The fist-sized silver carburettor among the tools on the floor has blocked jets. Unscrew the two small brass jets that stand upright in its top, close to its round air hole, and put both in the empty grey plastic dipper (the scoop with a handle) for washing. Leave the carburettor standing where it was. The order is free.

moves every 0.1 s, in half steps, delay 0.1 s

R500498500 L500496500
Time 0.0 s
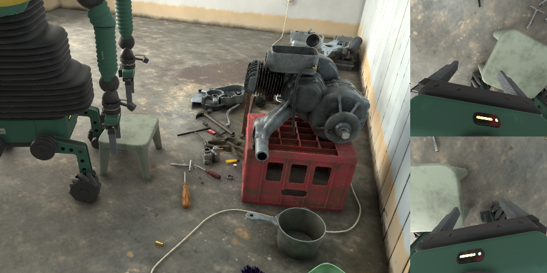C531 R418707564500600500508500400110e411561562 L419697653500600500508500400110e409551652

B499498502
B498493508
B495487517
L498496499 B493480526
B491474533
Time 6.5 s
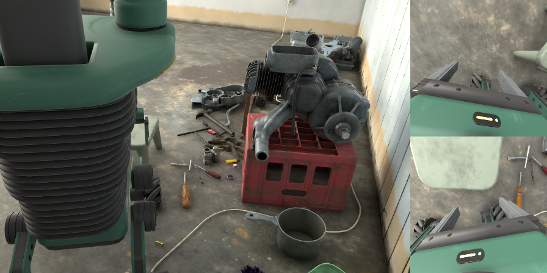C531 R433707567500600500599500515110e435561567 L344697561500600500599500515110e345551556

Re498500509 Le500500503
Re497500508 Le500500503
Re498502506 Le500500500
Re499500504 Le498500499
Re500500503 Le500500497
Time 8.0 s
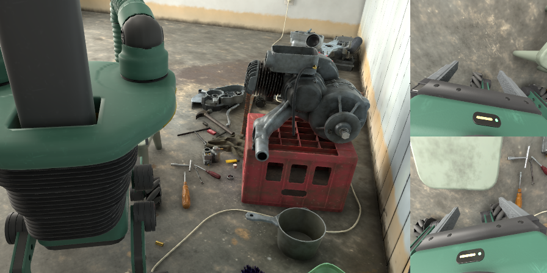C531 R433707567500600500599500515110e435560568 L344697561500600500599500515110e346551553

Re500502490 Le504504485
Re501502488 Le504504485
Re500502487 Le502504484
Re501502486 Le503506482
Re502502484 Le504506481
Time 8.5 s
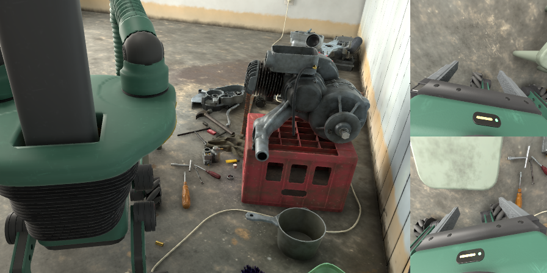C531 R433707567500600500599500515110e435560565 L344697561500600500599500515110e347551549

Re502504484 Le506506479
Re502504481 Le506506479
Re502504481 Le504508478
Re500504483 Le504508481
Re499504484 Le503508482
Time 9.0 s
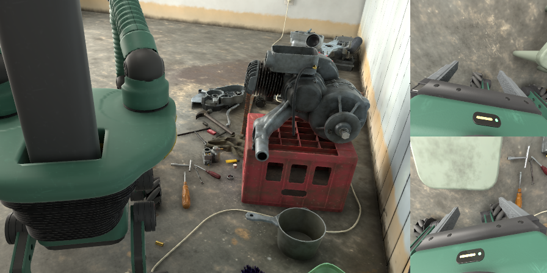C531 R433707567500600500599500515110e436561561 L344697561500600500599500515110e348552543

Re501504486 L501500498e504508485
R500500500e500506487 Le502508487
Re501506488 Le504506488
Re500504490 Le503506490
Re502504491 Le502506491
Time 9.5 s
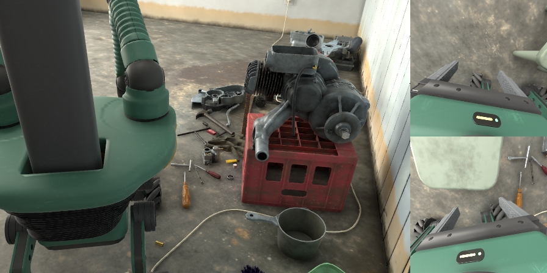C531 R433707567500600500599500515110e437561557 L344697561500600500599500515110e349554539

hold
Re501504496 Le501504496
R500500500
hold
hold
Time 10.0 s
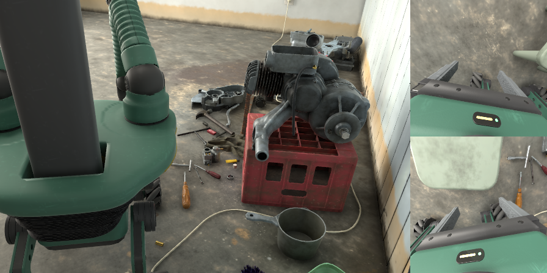C531 R433707567500600500599500515110e437562555 L344697561500600500599500515110e349554537

hold
R531496518500508500490
R566494539500518500475
R591494556500524500500
R602494561500526500480
R609492565500528500500
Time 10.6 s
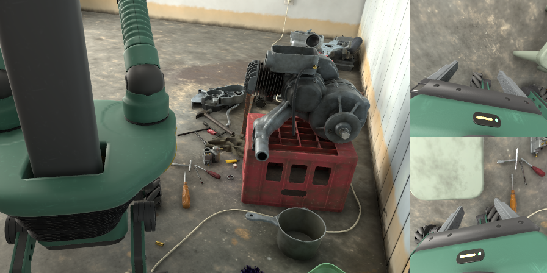C531 R444707574500600500600500504085e446562558 L344697561500600500599500515110e349554537

R611492566500528500485
R608492566501528498500
R608492566501528498485
R609492565503528500500
R608492566502528501485
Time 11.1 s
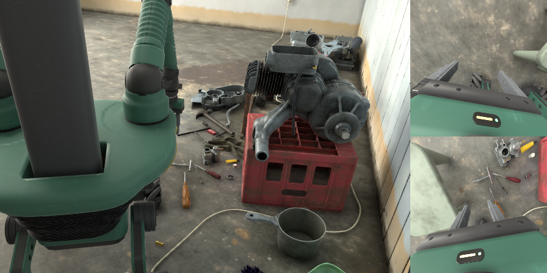C531 R473705591500600499598500479043e465565562 L344697561500600500599500515110e349554537

R608492566500528500500e540538513
R606492565501528498485
R602496564501526498500
R595502557501526498493
R569524542503518500500
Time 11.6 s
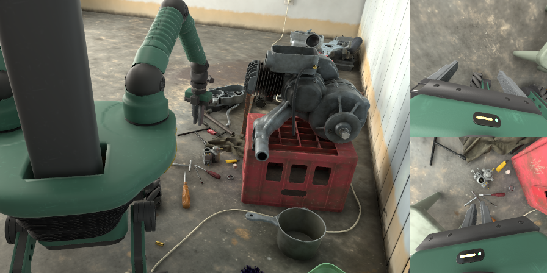C531 R502704609500600499589500455013e478575565 L344697561500600500599500515110e350555537

R541544526503510500495
R516552512
R505544504501502498500
R499524502
hold
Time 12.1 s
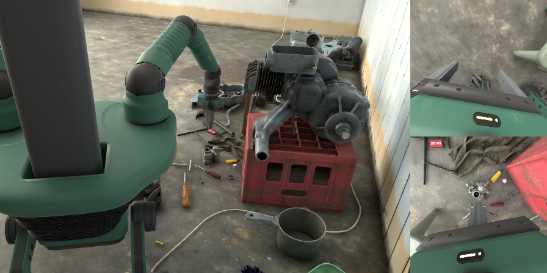C531 R512715615499600499584500446000e484590568 L344697561500600500599500515110e350555537

hold
hold
hold
hold
R498494499
R497492498
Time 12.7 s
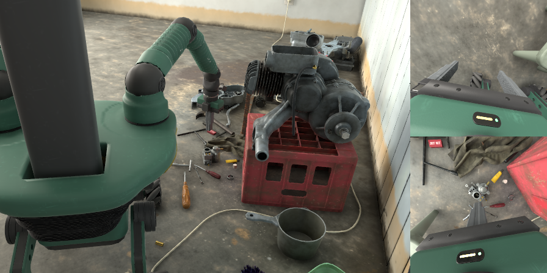C531 R512716615500600500584500446000e484591568 L344697561500600500599500515110e350555537

hold
hold
hold
R497514490500532500500
R494530481500566500500
R492542474501592498500
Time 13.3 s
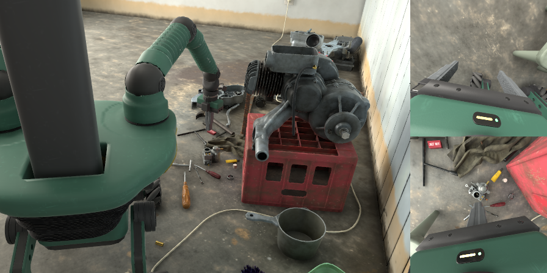C531 R512716614500600500579500439000e484591569 L344697561500600500599500515110e350555537

R494544475501604498500
R496542482500610500500
R497534490500610500500
R498530496501610498500
R498528499501606498500
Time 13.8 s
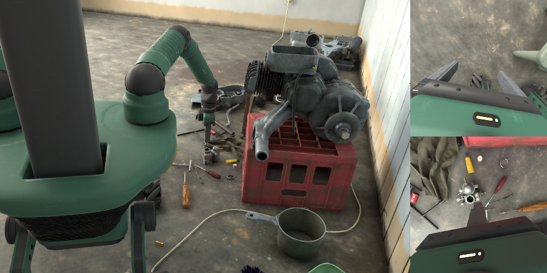C531 R510728609500600499498499400000e478599571 L344697561500600500599500515110e350555537

R500522500501588498500
R500514500501566498500
R498506499502536501500
R500500500502512501500
hold
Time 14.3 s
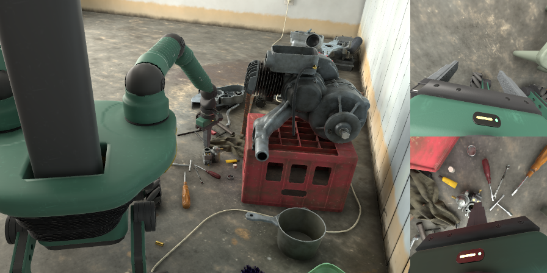C531 R510734609500600500434500425000e474606573 L344697561500600500599500515110e350555537

hold
R489520502500502500500
R479542504500504500500
R482546504500504500500
R490534503
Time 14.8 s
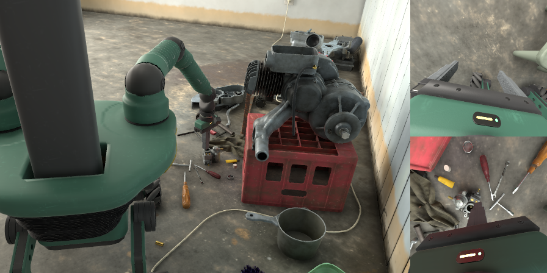C531 R508739609500600499432499426000e474610573 L344697561500600500599500515110e350555537

R496526499
R498522499
R500516500
R500512500
R500514500
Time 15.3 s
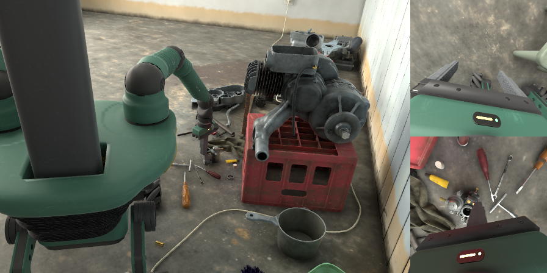C531 R507745610500600500432500427000e474617572 L344697561500600500599500515110e350555537

hold
L500498500
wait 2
R500518500
R500520500500498500500
R501522498502482501500
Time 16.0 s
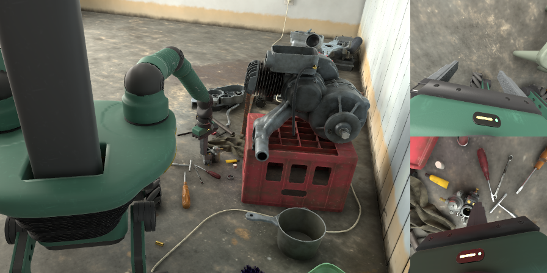C531 R507746610500600499432500427000e474618572 L344697561500600500599500515110e349555537

R502522497502462501500
R504522495500442503500
R502520494500426503500
R505518494500412503500
R506516492499400502500
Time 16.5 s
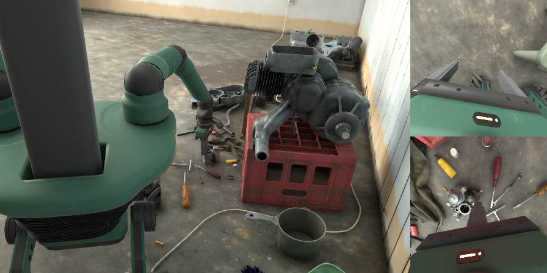C531 R507746608501600500471500404000e476616572 L344697561500600500599500515110e349555537

R508512493499392502500
R508508496500386503500
R508506499500384503500
R507500500500400500500
R499486502500478500500
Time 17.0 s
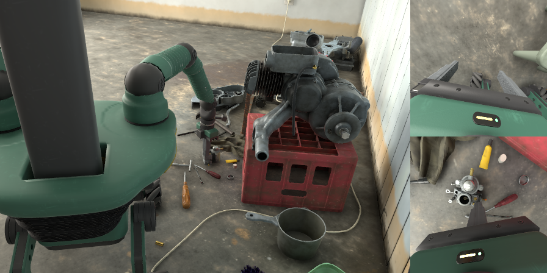C531 R510746607500600500564500423000e485613570 L344697561500600500599500515110e350555537

R490472500500560500500
R489472502502602501500
R489486504502612501500
R489496504500614500500
R491500508500612500500
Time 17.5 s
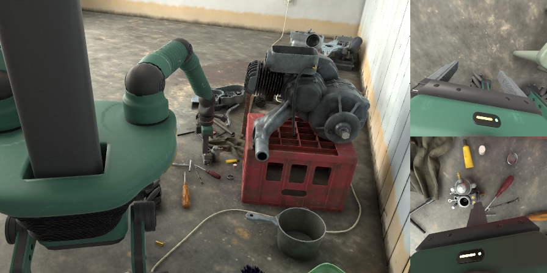C531 R508742608500600500506500400000e481609571 L344697561500600500599500515110e350555537

R493514510500612500500
R496526509500598500500
R499520502500520500500e487530498
R503506492501436498500e508504499
R506504489501394498500
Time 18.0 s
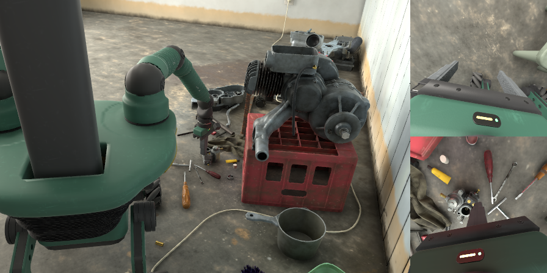C531 R507745609500600500449500414000e474617572 L344697561500600500599500515110e350555537

R507504490500386500500
R508504493499384502500
R509504494499384502500
R508504496499384502500
R506500499500398500500
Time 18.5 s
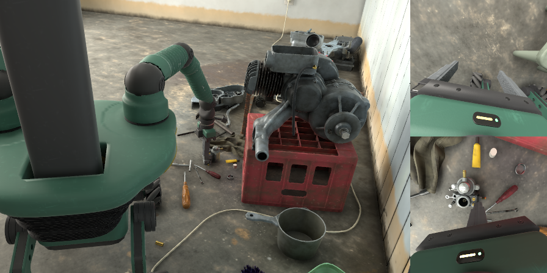C531 R510745607501600500547500412000e482613571 L344697561500600500599500515110e349555537

R497486500500476500500
R490472500499560502500
R489474502500602500500
R489486504500610500500
R492496504500612500500
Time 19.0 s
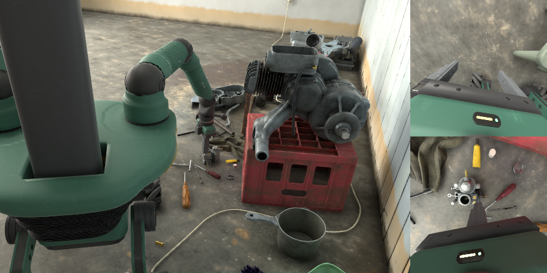C531 R508742607500600500526500404000e481610571 L344697561500600500599500515110e349555537

R492500507500612500500
R493514510501612498500
R496526509501598498500
R499520502500522500500
R502506494502438501500
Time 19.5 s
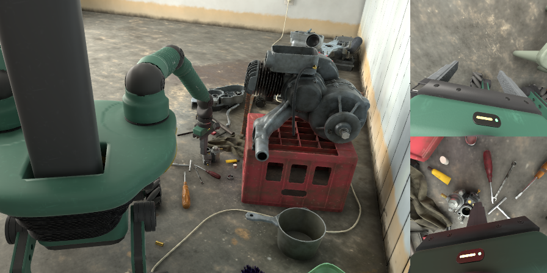C531 R507745609500600499440500420000e474616572 L344697561500600500599500515110e350555537

R506504489502394501500
R507504490500384500500
R507504490500384500500
R508504493499384502500
R508504496499384502500
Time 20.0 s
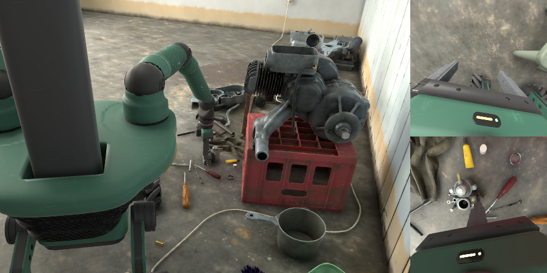C531 R509745607501600501528501404000e480613571 L344697561500600500599500515110e349555537

R508504496497392500500
R502504497500430500500
R498504496499472502500
R496504495
hold
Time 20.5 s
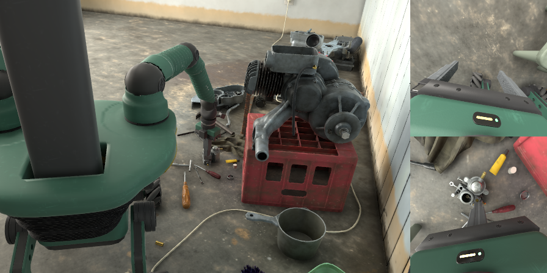C531 R511745608500600501578500437000e487613569 L344697561500600500599500515110e349555537

R495502494500504500500
R492486494500542500500
R488472496497586500500e464478511
R488472503499608502500e456486512
R488486503500612500500
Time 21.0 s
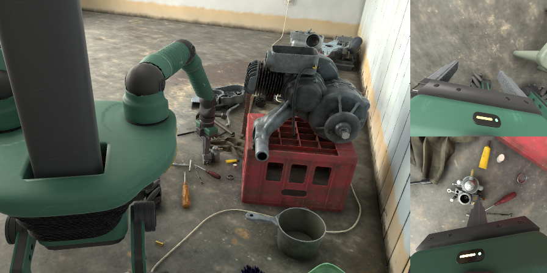C531 R509742607500600500546500411000e483610571 L344697561500600500599500515110e349555537

R491496506500612500500
R491500508500612500500
R494514511500612500500
R497526508500598500500
R499520502501520498500
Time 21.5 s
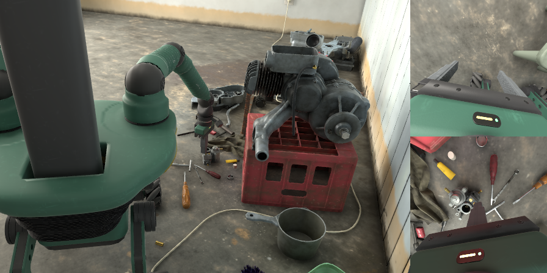C531 R507744609500600499448499415000e474614572 L344697561500600500599500515110e349555537

R502506494501436498500
R504504491500394500500
R506504489499386502500
R507504490499384502500
R508504493499384502500
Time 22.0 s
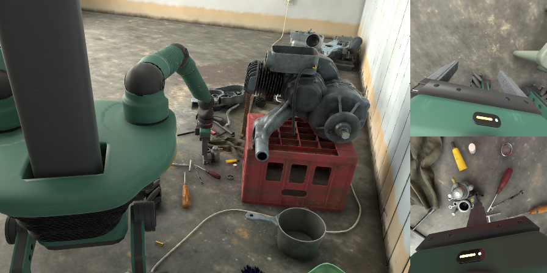C531 R508745608501600500507500400000e478615572 L344697561500600500599500515110e349555537

R509504494499384502500
R506500495499400502500
R499486494500476500500
R491472496500558500500
R489472502500602500500
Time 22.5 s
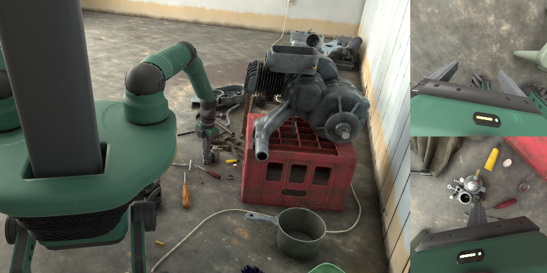C531 R509744607500600500562500421000e484612570 L344697561500600500599500515110e349555537

R489486504500612500500
R491496506500612500500
R491500508500612500500
R494514511500612500500
R496526509500598500500
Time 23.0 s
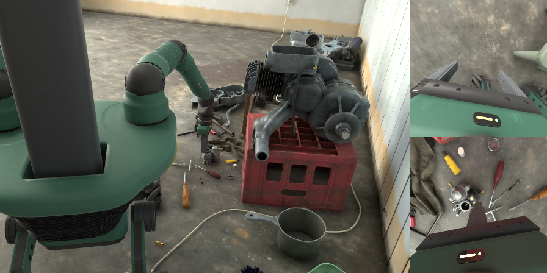C531 R507742609500600500466500406000e476611572 L344697561500600500599500515110e350555537

R499520502500522500500
R503506492501438498500
R506504489502394501500
R507504490500384500500
R509504492500384500500e528500496
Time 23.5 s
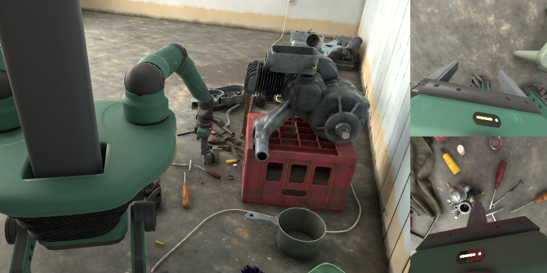C531 R507745608500600500487500401000e476615572 L344697561500600500599500515110e349555537

R510504493499384502500
R509504494499384502500
R508500496498400499500
R501486496498476499500
R492472497499558502500
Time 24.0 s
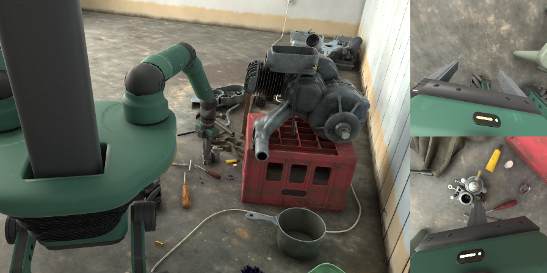C531 R510745607500600500571500429000e484613570 L344697561500600500599500515110e349555537

R489472502500602500500
R489486504500612500500
R491496506500612500500
R491500508500612500500
R493514510501614498500
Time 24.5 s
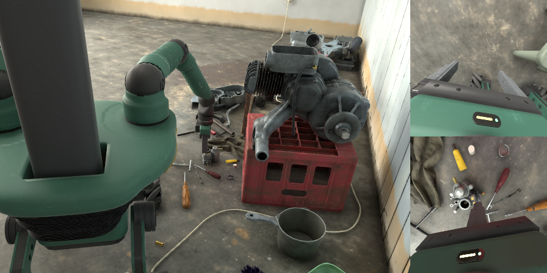C531 R507742608500600500486500401000e477611572 L344697561500600500599500515110e350555537

R496526509501598498500
R499520502500520500500
R502506494500438500500
R506502489500396500500
R507504490500384500500
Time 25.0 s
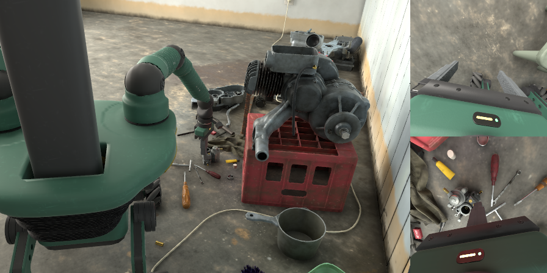C531 R507745608500600500466500406000e474616572 L344697561500600500599500515110e349555537

R509504492500384500500
R509504492499384502500
R509504494499384502500
R508504496499392502500e527502490
R505504496500430500500e514504495
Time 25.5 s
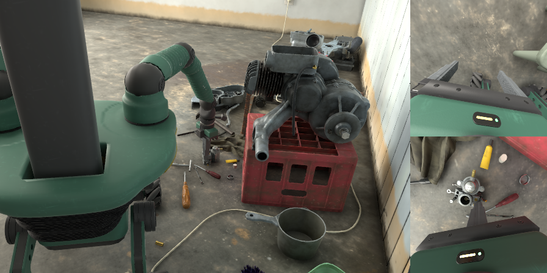C531 R510745607500600501563500423000e483613571 L344697561500600500599500515110e349555537

hold
R499504494497492500500
hold
hold
R494486495500544500500
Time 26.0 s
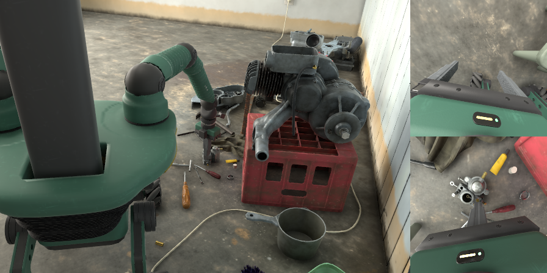C531 R510745608500600501578500438000e485613570 L344697561500600500599500515110e349555537

R489472494500590500500
R489472502500610500500
R489486504500612500500
R491496506500612500500
R491500508500612500500
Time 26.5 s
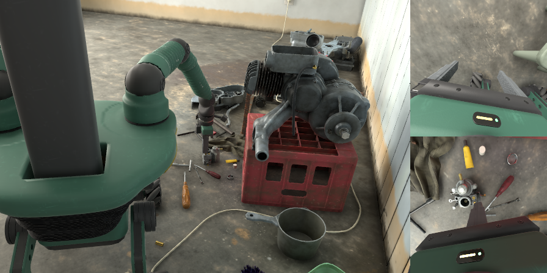C531 R508742607500600500506500400000e478610572 L344697561500600500599500515110e350555537

R493512510500614500500
R494526508500598500500
R499522502500516500500
R503506492500430500500
R507504490500386500500
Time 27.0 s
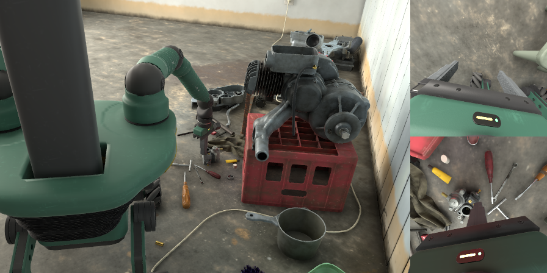C531 R507745609500600500451500413000e473617572 L344697561500600500599500515110e350555537

R508504489500376500500
R509504492500376500500
R510504493499376502500
R511504496499374502500
R510500497500390500500
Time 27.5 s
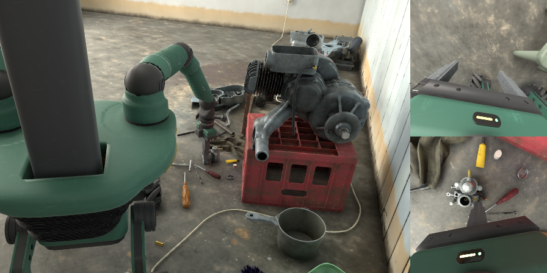C531 R509745607500600500555500417000e481613571 L344697561500600500599500515110e349555537

R502486497500474500500e498492503
R492472497499564502500e471478508
R487472500500610500500
R488486503498620499500
R489496504500622500500
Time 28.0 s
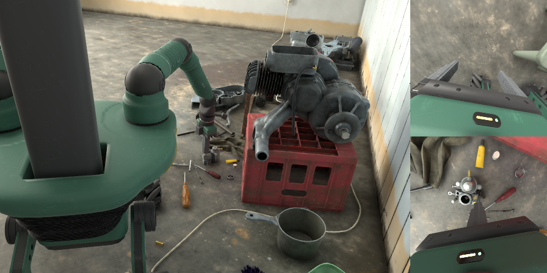C531 R508741607500600500535500406000e480609571 L344697561500600500599500515110e350555537

R491500508500622500500
R493514510500622500500
R494528511500606500500
R499520502501522498500
R503504492501432498500
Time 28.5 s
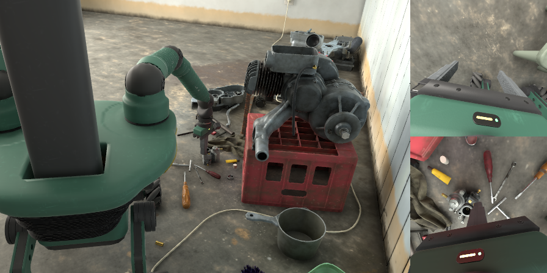C531 R507745609500600499440499420000e472617572 L344697561500600500599500515110e350555537

R506504489500386500500
R508504489500376500500
R509504492499376502500
R510504493499376502500
R511504496499376502500
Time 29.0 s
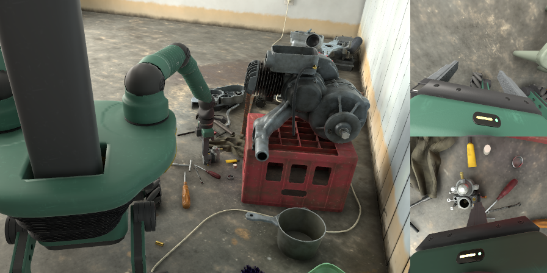C531 R509745607500600500535500406000e479614572 L344697561500600500599500515110e349555537

R510500497500390500500
R502486497500474500500
R492472497498564499500
R487472500500610500500
R488484503500620500500
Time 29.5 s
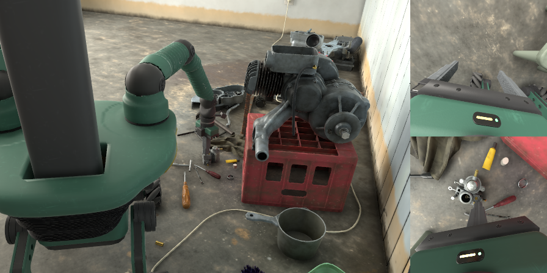C531 R509742607500600500554500416000e483610571 L344697561500600500599500515110e350555537

R489496504500622500500e457518510
R491500508500622500500
R494514511500622500500
R496526509500604500500
R499522502501522498500
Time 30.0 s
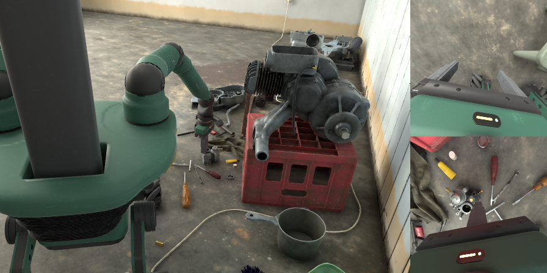C531 R507744609500600499449499414000e473614573 L344697561500600500599500515110e350555537

R502506494501434498500
R506504489500388500500
R507504490500376500500
R509504492499374502500
R510504493499374502500
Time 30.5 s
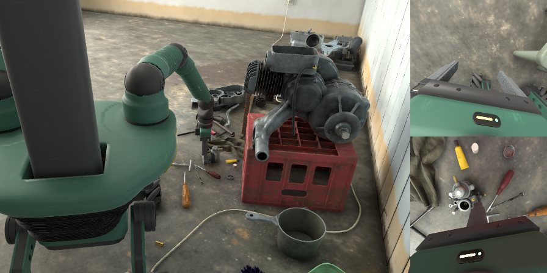C531 R508745608501600500514500401000e477614572 L344697561500600500599500515110e349555537

R511504496499374502500
R512504497500384500500
R507504498500426500500
R502504497498470499500
R501504496
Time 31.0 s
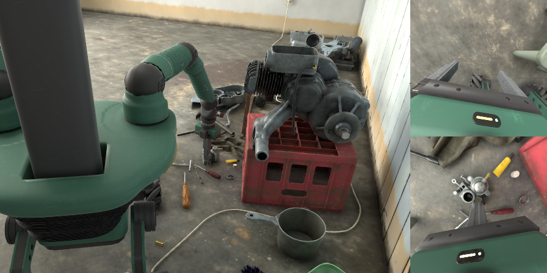C531 R510745608500600501585501447000e485613570 L344697561500600500599500515110e349555537

R501504496
R501502496500506500500
R496486495500548500500
R491472496499592502500
R487472500500616500500e454490515
